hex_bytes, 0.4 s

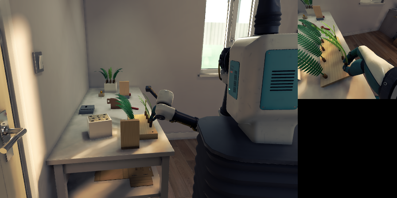R 22 393 1056, -48 83 27, 48 -1 88, 6, tips 16 35 124, 24 56 125, 6 57 125, -10 43 56, -22 41 51. Base. Camera 1269, 0 26 97, 100 -1 0

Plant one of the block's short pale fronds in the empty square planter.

A8D610787A3E7A155EFFF7F47CA80F8028117FF80280F807800800800800800800800800800
